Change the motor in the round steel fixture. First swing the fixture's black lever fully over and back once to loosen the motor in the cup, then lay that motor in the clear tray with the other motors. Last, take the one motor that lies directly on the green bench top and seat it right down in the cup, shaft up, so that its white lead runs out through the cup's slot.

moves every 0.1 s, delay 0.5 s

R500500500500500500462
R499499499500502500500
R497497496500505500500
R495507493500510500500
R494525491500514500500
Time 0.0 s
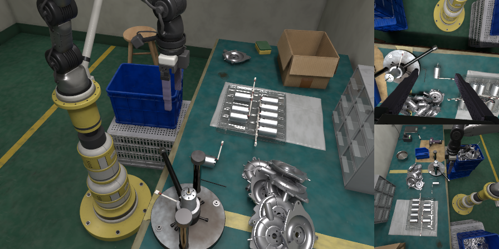C544 R489614400500600500526500597080e428535437

R494536491500517500500
R495536492500518500500
R496534493500517500500
R496533494500517500500
R496533495500517500500
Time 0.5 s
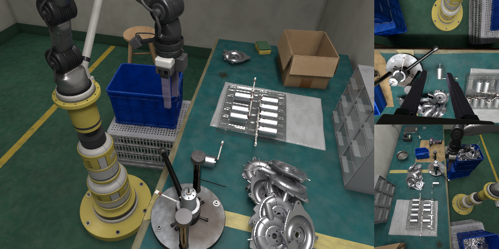C544 R487616397500600500537500593042e428535436

R496533495500517500500
R497533494499518499500
R497534494499518499500
R497536495500517500500
R497538496500517500500
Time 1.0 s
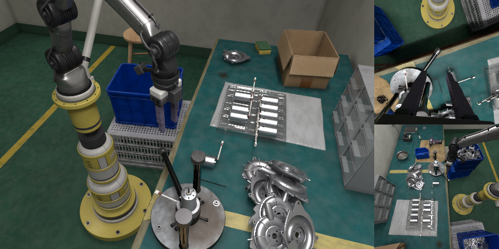C544 R484636393500600500565500576042e431539431

R497539497500515500500
R498538498500511500500
R500532499500506500500
R500524499
R500515499
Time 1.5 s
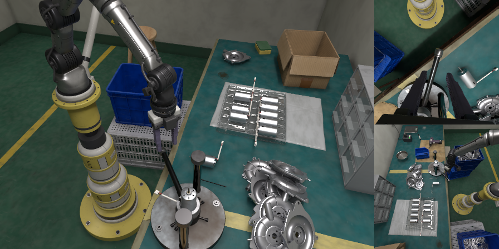C544 R483656391500600500587500550042e437546426

R500506500
hold
hold
R500500500500500500460
R500500500500500500460
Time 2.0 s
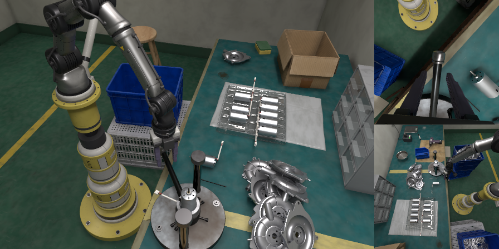C544 R482673390500600500593500537042e444555420

R500499500500500500462
hold
hold
hold
hold
R496499498500498500500
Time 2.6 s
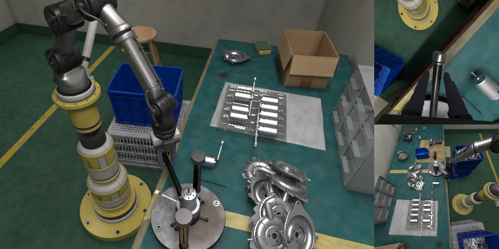C544 R482674390500600500593500537023e444556419

R490500495500494500500
R484500491500489500500
R479500488500485500500
R477500485500483500500
R477500483499483500500
R478500481499483500500
R479500480499483500500
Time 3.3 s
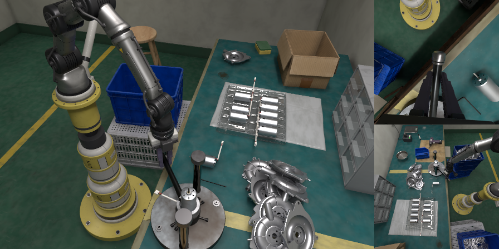C544 R480674389500600500591500542017e443556419

R481500478499483500500
R482500477499483500500
R484500476499483501500
R486500475499483501500
R487500474499483500500
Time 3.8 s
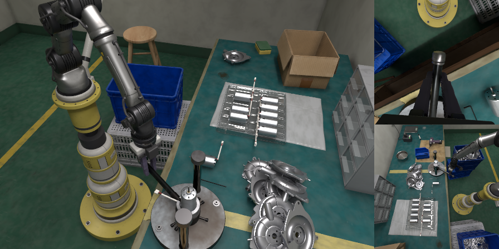C544 R469674382500600500576500566017e436554414

R489500473499483500500
R491500474499484500500
R493500476499485500500
R495500480499488500500
R497500486499492500500
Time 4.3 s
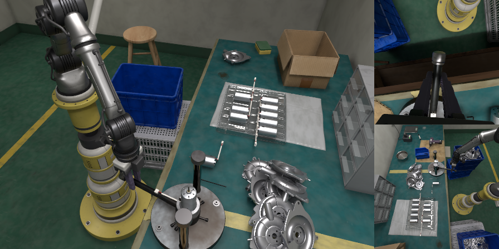C544 R458674368500600501546499589017e430556407

R498500491499496500500
hold
hold
R500500504499504501500
R502500512499509501500
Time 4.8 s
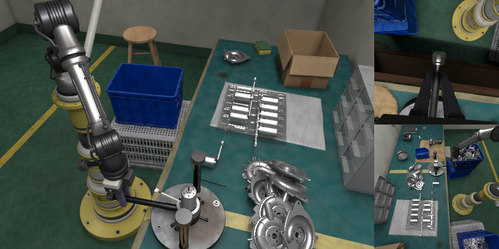C544 R454674355501600501517499598017e427560400

R505500521499514500500
R507500526500517500500
R510500527500518500500
R512500527500518500500
R514500526501518500500
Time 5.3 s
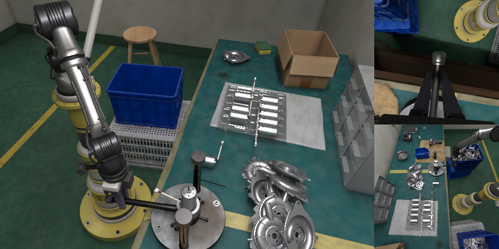C544 R454674355500600500517500598017e427560399

R515500524501517500500
R517500523501517500500
R519500522501518499500
R521500521500518499500
R522500519500518499500
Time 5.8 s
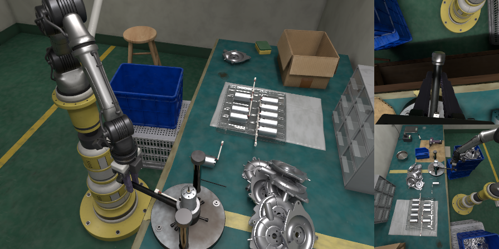C544 R458674369500600499548501588017e430556407

R523500517501517499500
R524500516501517499500
R524500514500516499500
R522500511500515499500
R517500507500511499500
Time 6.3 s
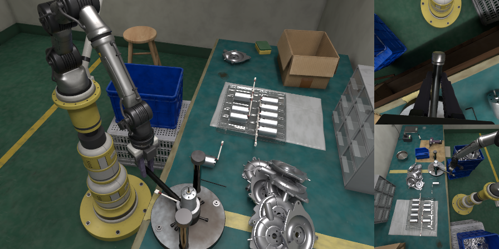C544 R468674381499600499575501566017e436554414

R512500504500507499500
R507500502500504499500
R503500500500501499511
hold
hold
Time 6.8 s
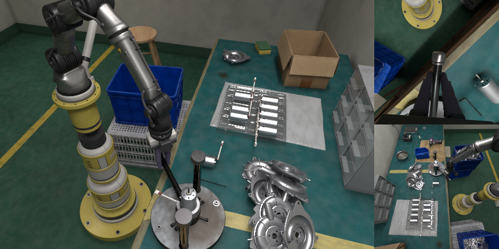C544 R479674389499600500591501542017e443556419

R499500500
hold
hold
hold
R500491500500500500530
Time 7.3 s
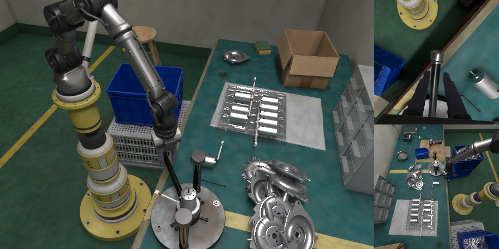C544 R483674390500600500593500536028e444556419

R500480500
R500469499498501500500
R501460496495503499500
R504454491491506499500
R506451486489508499500
R508452480489509498500
R510455475488511497500
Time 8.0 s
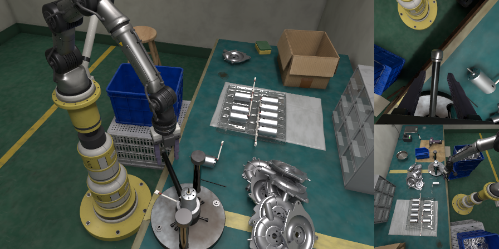C544 R483668390500600499594500535054e442554421

R512460471488512497500
R514464468488512497500
R514471465488513497500
R515478464488514497500
R517485461488514497500
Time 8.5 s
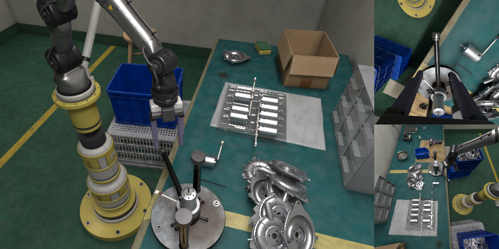C544 R486642382502598481598502522058e434543430

R517495459489513498500
R515513462490513500500
R512527469492512502500
R507530482495508503500
R502523493497505503500
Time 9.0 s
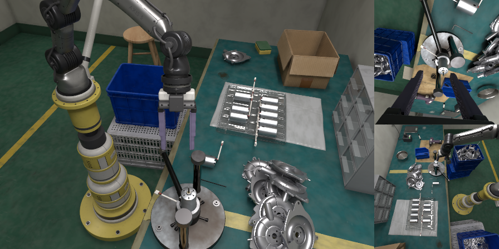C544 R493625363500591459600499496058e436543429

R500513498
hold
hold
hold
R500506500
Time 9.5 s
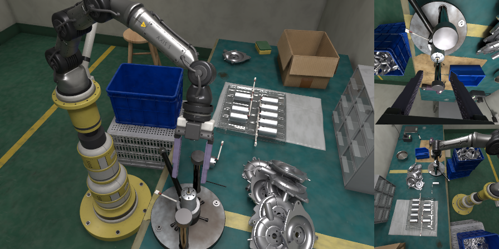C544 R499635347488584448597499476058e450557419

R500513500
R500522500
R500527500
R500524500
R500516500
R500512500
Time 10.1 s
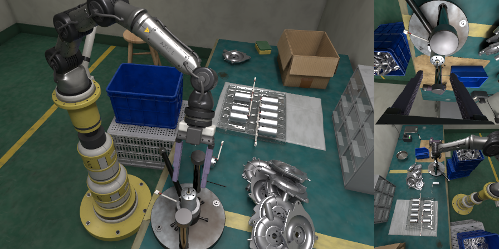C544 R499638347487584447597500475058e451560419

R500509500
R500505500
R500501500
hold
R500499500500500500460
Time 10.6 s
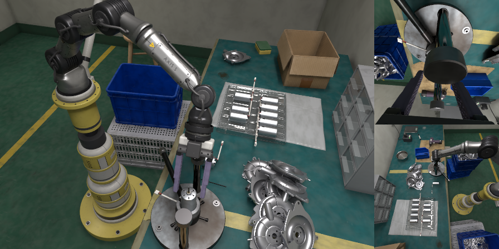C544 R499649347486584447597500475058e454565417

R500499500500500500460
R500500500500500500460
R500500500500500500460
hold
hold
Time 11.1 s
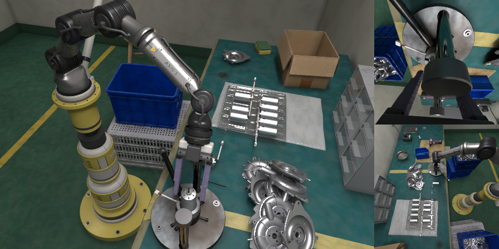C544 R499652347486584447597500475058e454566417

R500490500
R500479500
R501468500501502498500
R501463502503505496500
R503454504505509494500
R504451508506512492500
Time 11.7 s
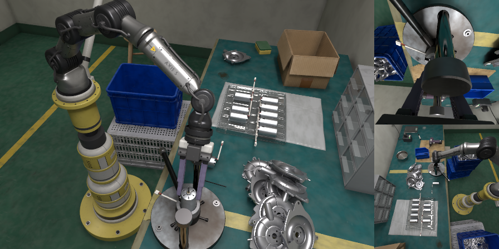C544 R499652347486584447597500475039e454566417

R505454513507513490500
R507457517507513490500
R510463522507514490500
R512469528508514490500
R514477532508513490500
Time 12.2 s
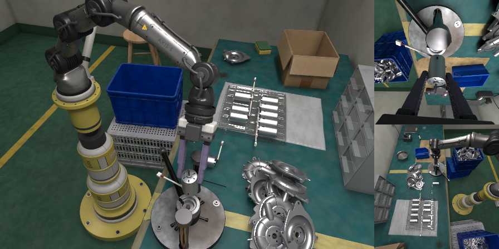C544 R500632348487588454593495465039e451559418

R516483535507513490500
R517490536507513491500
R517495536508513490500
R517501536508514490500
R516505536508514490500
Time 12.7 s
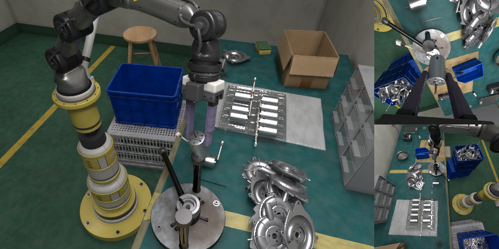C544 R505611360496595469579485440039e448553421

R516508535508513490500
R516510534507513490500
R516513534507513490500
R516514533508513490500
R516515531508513490500
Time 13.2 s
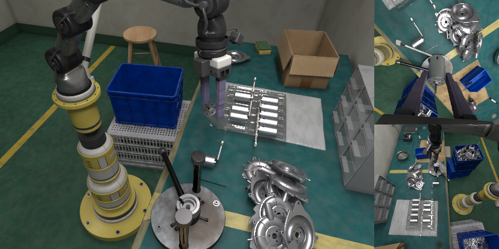C544 R515608381508598483557482420039e447549427

R515516531508513490500
R515517531508514490500
R515519530508514490500
R514521529508513490500
R514523529507513490500
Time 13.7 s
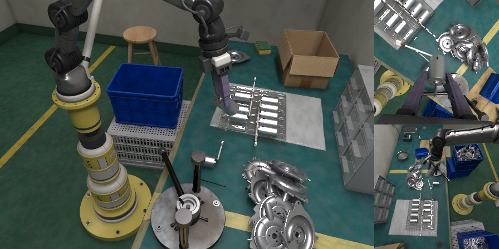C544 R524616399524597493531486406039e444545434

R514525529507513490500
R514526529508513490500
R515529528508513490500
R514531526508513490500
R512533523507512491500
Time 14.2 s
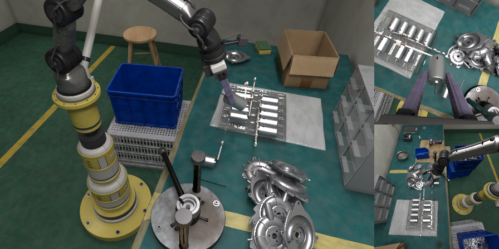C544 R533627416541591499504497400039e443544440

R511534519506511491500
R508532514505509493500
R504526508504507494500
R502515503502504496500
R500506501
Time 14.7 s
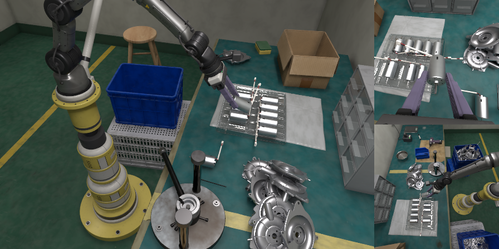C544 R541644432557582499479513403039e447548445

hold
R500499500
hold
hold
R500505500
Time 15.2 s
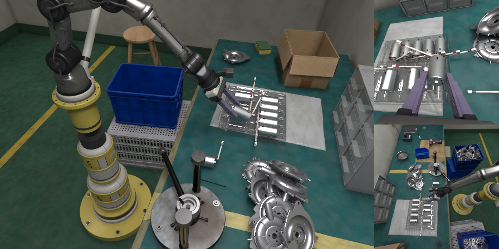C544 R544658437565576496468523408039e448563449

R500513500501500500500
R500521500
R500524500
R500519500
R500511500
R500508500
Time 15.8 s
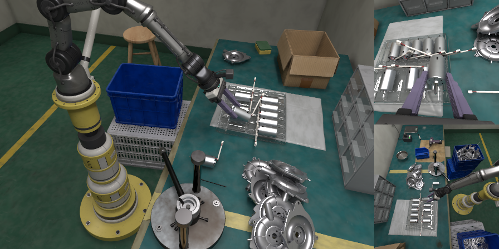C544 R543660437565576496468523408039e448564449

R500506500
R500503500
R500500500500500500510
R500500500500500500505
hold
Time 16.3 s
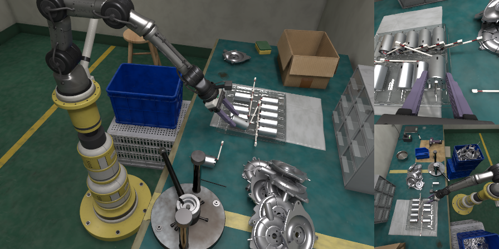C544 R544670437565576497468523408039e449574449

hold
hold
hold
R500492500499500500500
R498482498498500499500
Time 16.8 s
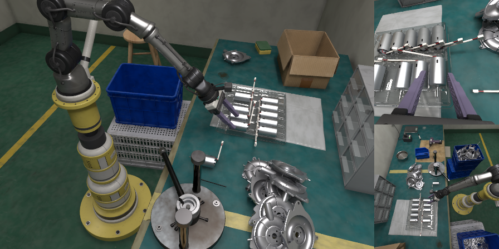C544 R544671437565576497468523408044e449576449

R491475488493501497500
R482472476489503496514
R475476467486504496500
R471484462485505496500
R469492461485505496500
R469496460486505496500
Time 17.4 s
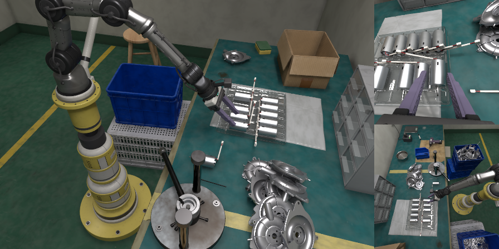C544 R543666436566575494468521408044e448572449

R468501460487505496500e477509497
R468506460488505496500e488503493
R471513464490504498500e498502490
R475519469492503499500e506504487
R483521480e511505488
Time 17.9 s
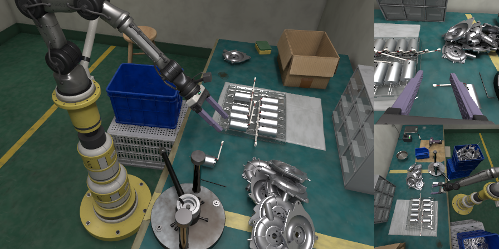C544 R528656417570564470462499408058e431568449

R492518491498500500500e512505491
R497510497e508503495
R499503499
hold
hold
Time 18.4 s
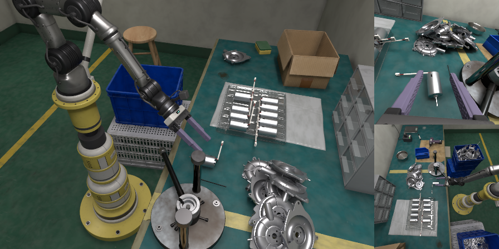C544 R513661398571554454455484412058e426571445

R500508500e507503497
R500516500e514506494
R500520500e517509493
R500521500e517510493
R501517501e514509495
R500511500e510506497
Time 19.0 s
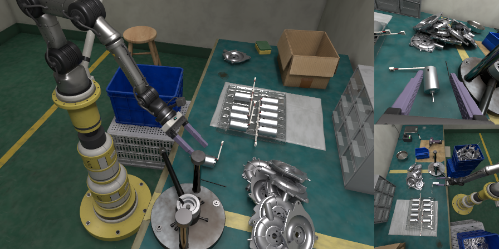C544 R511666396571553453455483412058e429573442

R500505500
hold
hold
R500500500500500500460
R500500500500500500460
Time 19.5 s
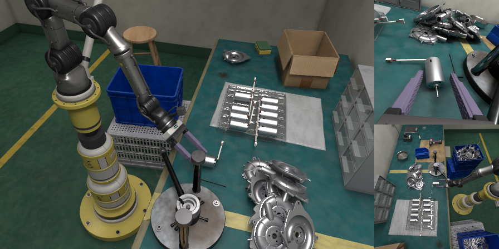C544 R511676396570554453455483412058e437577439

R500500500500500500460
R500501500500500501490
R500501500500500501490
R500501500500500500490
R500501500500500500490
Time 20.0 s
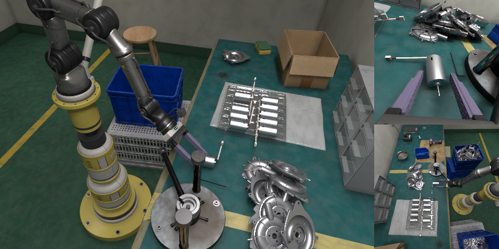C544 R511678396571553453455483412051e438578438

hold
hold
hold
hold
R500491500
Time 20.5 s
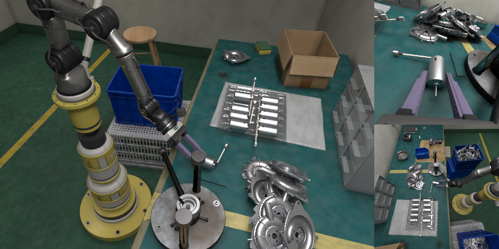C544 R511677396571553453455482412039e438578438

R500479500500499501500
R502462496497496503500
R500452493494492506500
R499447489492490507500
R499448486490490508500
R499452484489490510500
R498455483489490511500
R498458483489490510500
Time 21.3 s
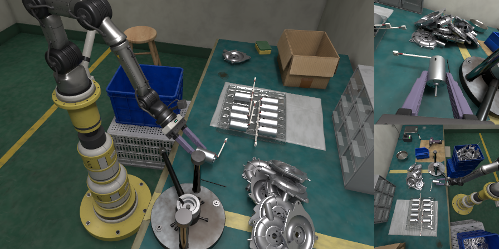C544 R511666395570555455460478411039e434571440

R498461483488490511500
R499464482488491511500e487495504
R498466481489492511500e489499504
R496467481489492512500
R496467480488492513500
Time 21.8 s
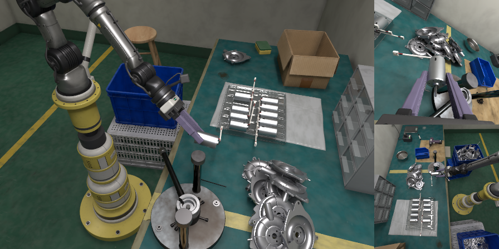C544 R509640387567561458484456412039e422554442

R497470479489493513500
R497471478489494513500
R497472476489494514500
R496473474490495514500
R495479471491496515500
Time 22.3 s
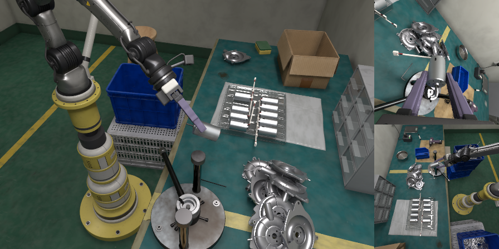C544 R508620377560567456512438423039e416548443

R495486468491497516500
R495500470494497517500
R495512475497497517500
R495522482498497517500
R496525487499497518500
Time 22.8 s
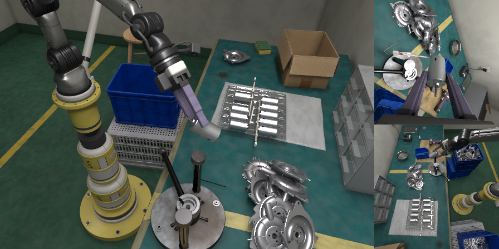C544 R506605364546572448539431439039e419545440

R496527492500496518500
R496528494501496517500
R497528495501496517500
R497529497502495518500
R497530498502495518500
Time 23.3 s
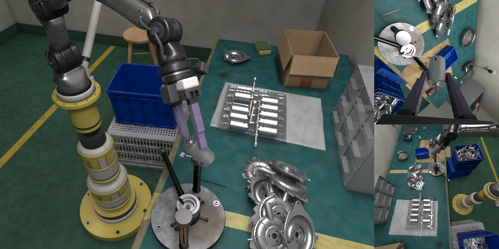C544 R503611350523580445564445446039e430548430

R497532498501496518500
R496533499502496518500
R496532500502496516500
R498528500501497511500
R500523500501498506500
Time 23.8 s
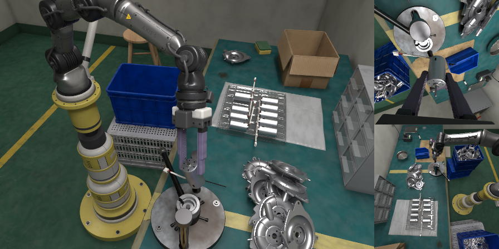C544 R501627347498586448583472452039e443558422

R500512500
R500503500
hold
hold
R500500500
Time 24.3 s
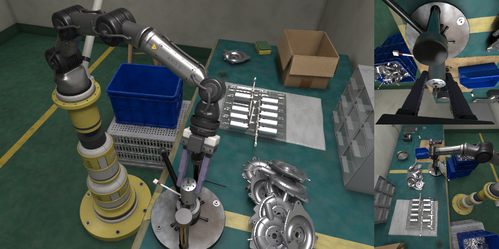C544 R499644346478584450590498457039e454571417

R500503500501499499500
R500505501
R499504501
R500504500
R500505500
R500505500
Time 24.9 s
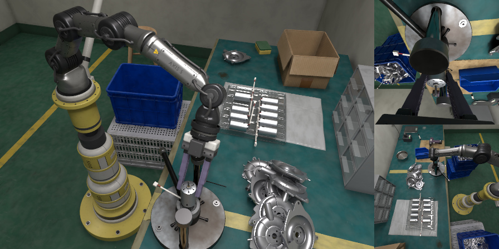C544 R499646346478584451590499457039e455573417

R500504500
R500504500
R500505500
R500505500
R500504500
